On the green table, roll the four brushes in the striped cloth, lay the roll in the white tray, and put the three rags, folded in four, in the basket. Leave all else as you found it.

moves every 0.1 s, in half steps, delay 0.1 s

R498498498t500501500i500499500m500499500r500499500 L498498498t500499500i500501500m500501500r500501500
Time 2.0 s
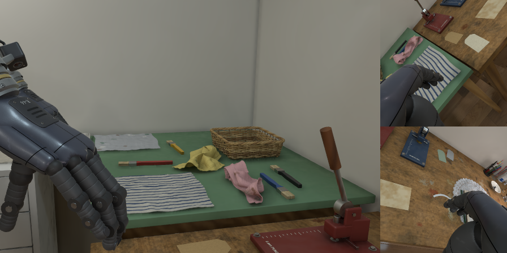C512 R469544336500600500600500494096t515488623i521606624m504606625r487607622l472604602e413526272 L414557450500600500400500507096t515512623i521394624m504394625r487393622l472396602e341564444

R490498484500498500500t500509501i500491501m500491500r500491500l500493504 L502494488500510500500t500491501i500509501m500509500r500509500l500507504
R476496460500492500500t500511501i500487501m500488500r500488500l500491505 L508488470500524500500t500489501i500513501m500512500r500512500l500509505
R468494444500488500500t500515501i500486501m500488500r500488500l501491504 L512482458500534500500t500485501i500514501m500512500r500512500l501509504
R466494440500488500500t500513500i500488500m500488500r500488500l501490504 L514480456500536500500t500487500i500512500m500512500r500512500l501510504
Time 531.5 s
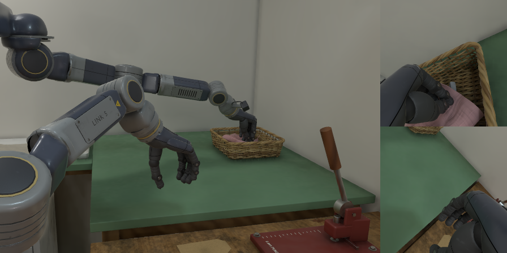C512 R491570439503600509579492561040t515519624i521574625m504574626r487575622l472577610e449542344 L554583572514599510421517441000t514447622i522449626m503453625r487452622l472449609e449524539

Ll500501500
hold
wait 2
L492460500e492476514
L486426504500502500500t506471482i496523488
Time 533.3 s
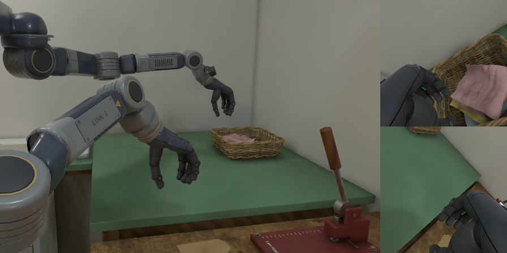C512 R491570439503600509579492561040t515519624i521574625m504574626r487575622l472577610e449542344 L532558585507600503410507458031t514476624i522430626m504431626r487431622l472429609e427515558

R494492496 L478482480t501506501i499495500m500494500r500494500l501494500
R490484492 L460470466502504498500t500504501i500496500m500496500r500495500l500496500
R486480490t500494500i500506500m500506500r500506500l500506500 L450464460502506496500t500509500i500491500m500491500r500491500l500491500e444488526
R486480492t500497500i500503500m500503500r500503500l500503500 L448464456500506496500t500503500i500497500m500497500r500497500l500497500
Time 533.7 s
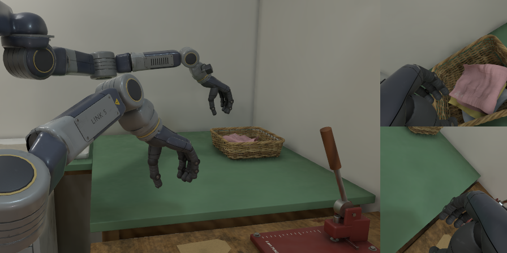C512 R491569438503600509579492561047t515516624i521578626m504578626r487578622l472580610e449542343 L528555582507600504409508460039t515480625i521426626m504426625r487426622l473424609e422514561

R488482492t500492500i500508500m500508500r500508500l501505500 L450464456500506498500t500510500i500490500m500490500r500490500l500490500
R490482492t500497500i500503500m500503500r500503500 L452466456500508498500t500503500i500498500m500498500r500498500l500498500
R488482490t501491500i500509500m500509500r500509500l501505499 L448478450500508498500t500510500i500490500m500490500r500490500l501494500
R486480488500502498500t501497500i500503500m500503500r500503500l500503499 L444488444500510500500t500503500i500498500m500498500r500498500l500498499e452496510
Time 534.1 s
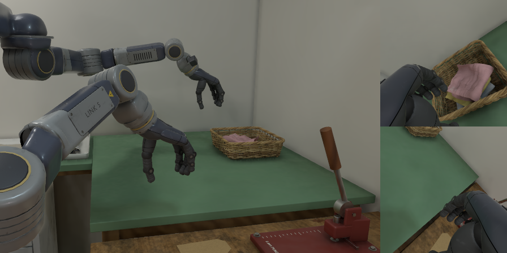C512 R488565437503599509579491561060t514509624i521584626m504585626r487585622l473586610e449541342 L517548572510599504407511464055t515488625i521418626m504418625r487417622l472415610e410512565

R486480488t500491500i500509500m500509500r500509500l500508498 L442492440500510500500t500510500i500490500m500490500r500490500l500493498e452498508
R486482488500502498500t500496500i500503500m500503500r500503500l499505499 L442494440500510498500t500503500i500497500m500497500r500497500l500497499e452504506
R486482488500504498500t500490500i500509500m500509500r500509499l499509497 L442496440500510498500t500511500i500489500m500489500r500489500l499490496e454504504
R488480488t500496500i500504500m500504500r500504499l500504499 L442494440500510500500t500505500i500496500m500496500r500496500l499493497
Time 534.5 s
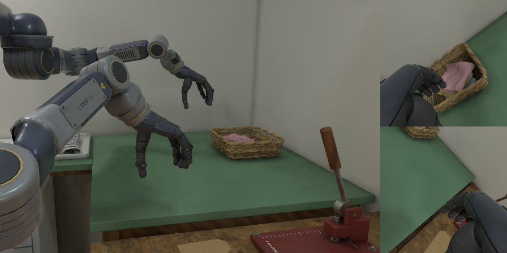C512 R485561434505599509580490560075t515502624i521592626m504592626r487593622l472594608e448539341 L505546560512599504405513471071t515496625i521410626m504410625r487410622l473412610e398512567

R488480488500502500500t500491500i500509500m500509500r500509500l500507497e500484492 L442494440500510500500t500511500i500489500m500489500r501489499l499490496
R486482490500502500500t500495500i500504500m500505500r500505500l500504498 L442494440498512500500t500505500i500495500m500495500r501495499l500493497
R486482490500504498500t500492498i500508498m500509499r500506500l500507496 L442494440500512498500t501509498i500491498m500489500r500492500l500492496
R486482490t500495499r500505500 L446494444500510498500r500494500l500493496
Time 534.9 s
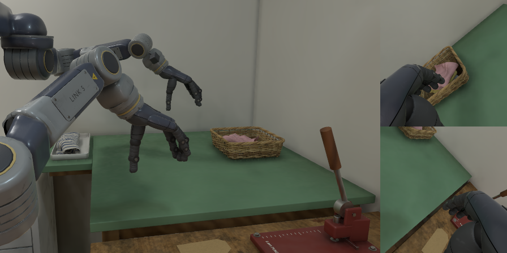C512 R483556432506599509581490558094t515492624i521601626m504601626r487602622l472601604e448536339 L492545545513599503403514480092t515507625i521400626m504400626r488399621l473402605e386514566

R492488492l500503498 L466496464r500495500l499494497
Rm500501500
Lt500501500r500499500
Rl500499501 L500500500
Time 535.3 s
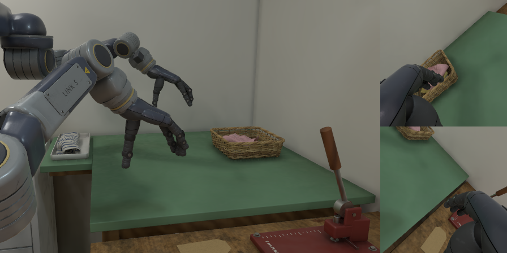C512 R481554431507599509582489557096t515488623i521606624m504606625r487607622l472604602e448536338 L486544539514599503403515483096t515512623i521396625m504393626r488394622l472397603e383514566

hold
Rl500500501
R496498498
R496496498
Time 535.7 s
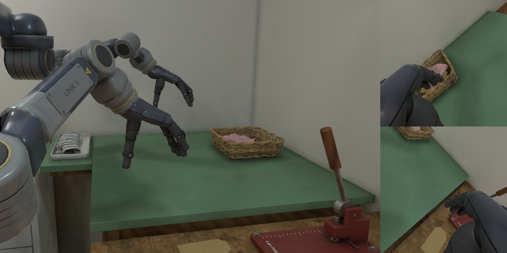C512 R482555431506599509582489557096t515488623i521606624m504606625r487607622l472603603e448536338 L486545539514599502402514483096t515512623i521396625m504393626r488393622l472395602e383514566

hold
hold
hold
hold
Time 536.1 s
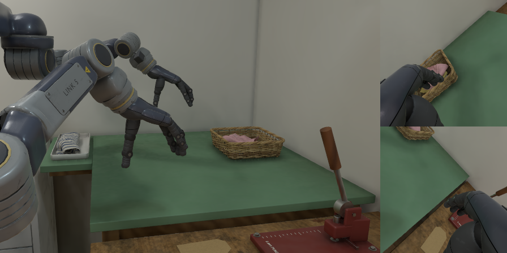C512 R481554431506599509582490557096t515488623i521606624m504606625r487607622l472603603e448536338 L486545539514599502402514483096t515512623i521396625m504393626r488393622l472395602e383514566

hold
hold
hold
hold
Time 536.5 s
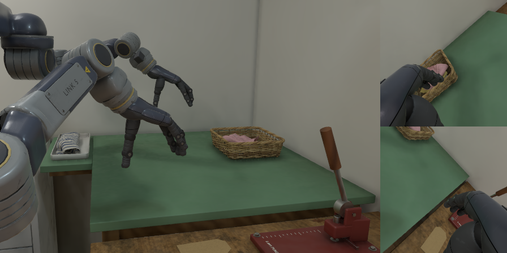C512 R481554431506599509582490557096t515488623i521606624m504606625r487607622l472603603e448536338 L486545539514599502402514483096t515512623i521396625m504393626r488393622l472395602e383514566

hold
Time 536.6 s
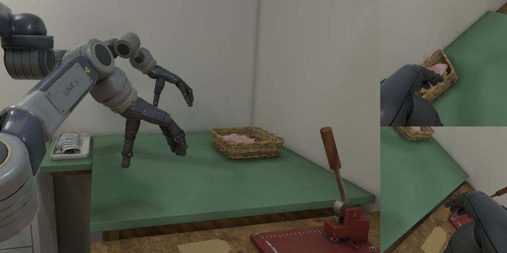C512 R481554431506599509582490557096t515488623i521606624m504606625r487607622l472603603e448536338 L486545539514599502402514483096t515512623i521396625m504393626r488393622l472395602e383514566

hold
hold
hold
hold
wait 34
done
